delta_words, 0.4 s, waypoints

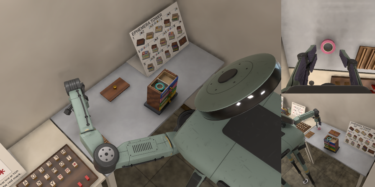R -294 1132 688, 0 100 0, 78 0 -62, 61. Base. Camera 2005, 0 81 59, 100 0 0

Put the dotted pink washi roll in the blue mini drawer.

R down 34 tipaway 0 B500500500
